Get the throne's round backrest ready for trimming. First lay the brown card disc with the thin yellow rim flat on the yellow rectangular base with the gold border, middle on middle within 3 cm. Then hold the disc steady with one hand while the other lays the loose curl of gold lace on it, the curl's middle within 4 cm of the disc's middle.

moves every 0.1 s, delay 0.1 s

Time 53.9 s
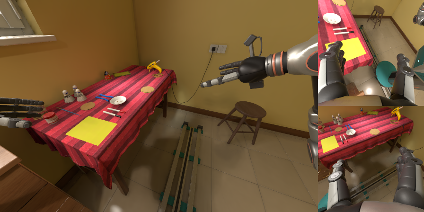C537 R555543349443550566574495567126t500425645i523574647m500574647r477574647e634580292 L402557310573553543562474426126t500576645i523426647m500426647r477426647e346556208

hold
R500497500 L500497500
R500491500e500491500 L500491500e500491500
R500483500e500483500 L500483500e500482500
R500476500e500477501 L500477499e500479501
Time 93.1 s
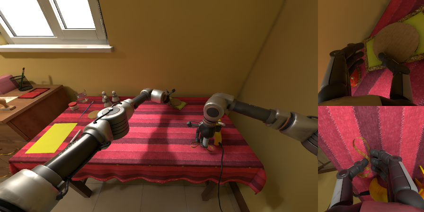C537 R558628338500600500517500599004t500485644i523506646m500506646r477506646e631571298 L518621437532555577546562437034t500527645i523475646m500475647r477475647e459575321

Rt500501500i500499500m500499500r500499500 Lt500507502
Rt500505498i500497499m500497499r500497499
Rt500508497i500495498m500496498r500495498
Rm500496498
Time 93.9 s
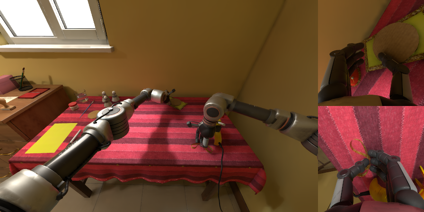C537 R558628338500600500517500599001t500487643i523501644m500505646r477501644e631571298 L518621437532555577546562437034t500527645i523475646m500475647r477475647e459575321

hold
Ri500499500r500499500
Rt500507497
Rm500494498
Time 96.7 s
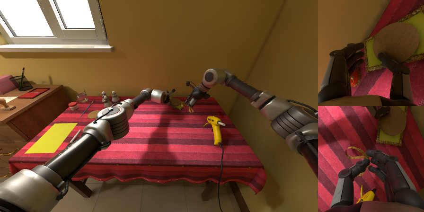C537 R550605397470590531550488586000t500488644i523498644m500506647r477498644e613568312 L518621437532555577546562437034t500526645i523475646m500475647r477475647e459575321

R495503549508508509500i500499500
R493505548508508508500t500508496
R492507546508508508500m500490496
R490509542508508507500
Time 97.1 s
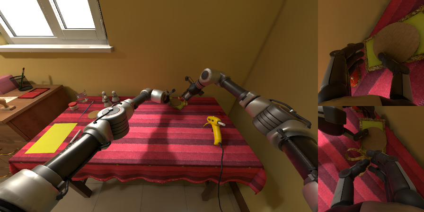C537 R547605418462582543562487578000t500489644i523498644m500507648r477497644e601570318 L518621437532555577546562437033t500526645i523475646m500475647r477475647e459575321

R490510536507507506500
R490511530506506506500
R491511525505505505500
R492510519504504503500
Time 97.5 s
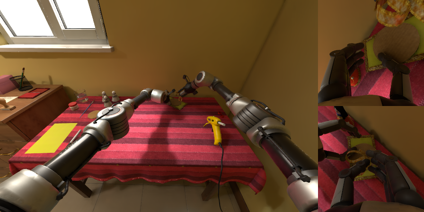C537 R542608434459573554570488570000t500489644i523497644m500507648r477497644e586571322 L518621437532555577546562437034t500526645i523475646m500475647r477475647e459575321

R494508514503503502500
R497505508502502501500
Rt500508497
hold
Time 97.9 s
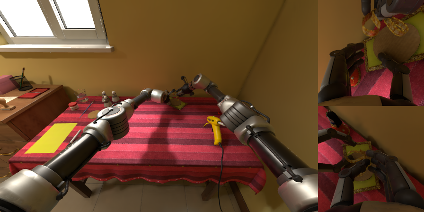C537 R540611440458570558573488567000t500489644i523497644m500507648r477497644e576571324 L518621437532555577546562437034t500526645i523475646m500475647r477475647e459575321

hold
hold
hold
hold
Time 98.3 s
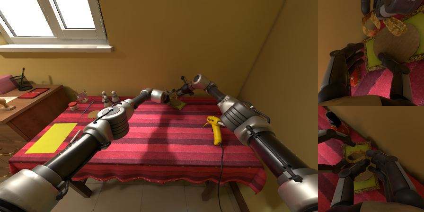C537 R540611440459569559574488567000t500489644i523497644m500507648r477497644e576571324 L518621437532555577546562437034t500526645i523475646m500475647r477475647e459575321

hold
hold
hold
hold
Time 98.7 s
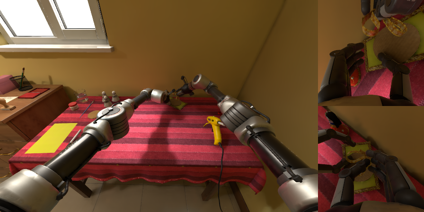C537 R540611440459569559574488567000t500489644i523497644m500507648r477497644e576571324 L518621437532555577546562437034t500526645i523475646m500475647r477475647e459575321

hold
hold
hold
R498509501
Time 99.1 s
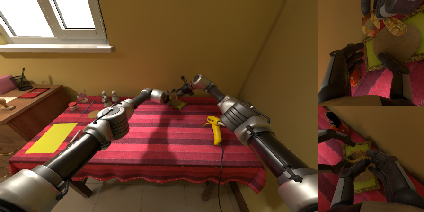C537 R540611440459569559574488567000t500489644i523497644m500507648r477497644e576571324 L518621437532555577546562437034t500526645i523475646m500475647r477475647e459575321

R495517501
R493520501
R494520501
R495516501
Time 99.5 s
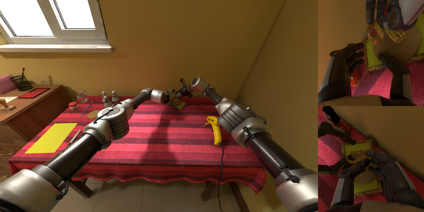C537 R538617440458569559574488567000t500489644i523497644m500507648r477497644e573573324 L518621437532555577546562437034t500526645i523475646m500475647r477475647e459575321

R496512501
R498507501
hold
Rt500505498i500501501m500491497r500501501
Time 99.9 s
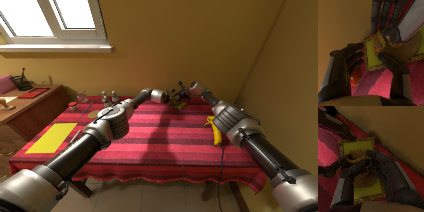C537 R536621440458569559574488567000t500489644i523497644m500507648r477497644e569574324 L518621437532555577546562437034t500526645i523475646m500475647r477475647e459575321

Rt500504498i500502501m500492497r500502501
Rt500505498i500501501m500491497r500501501
Rt500507497
Rt500508497i500499499m500490496r500499500
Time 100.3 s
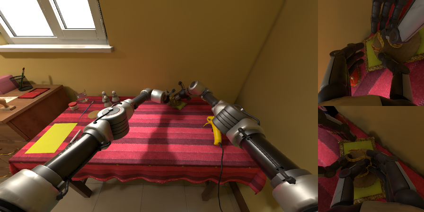C537 R536621440459569559574488567000t500489644i523499645m500507648r477497644e569574324 L518621437532555577546562437034t500526645i523475646m500475647r477475647e459575321

Rt500505498i500502500m500494497r500503501
Rt500497499i500512501m500504498r500513502
Rt500489501i500519502m500513499r500518502
Rt500487501i500515501m500514499r500523502
Ri500515501m500513500r500520501
